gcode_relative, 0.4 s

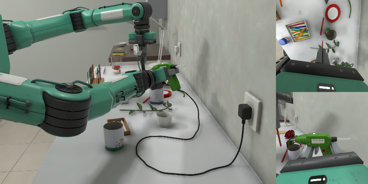R 734 242 181, 68 74 -3, 69 -62 37, 55. L 630 376 209, 0 0 -100, 93 -37 0, 1. Base. Camera 636 -801 438, -3 95 -30, 100 2 -4

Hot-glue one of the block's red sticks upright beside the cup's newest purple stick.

T1 G91 G1 X-0.4 Y0.0 Z0.5 A0.0 B0.0 C0.0 S55.3
T2 G91 G1 X7.8 Y10.1 Z-70.6 A-0.3 B0.2 C8.3 S0.4
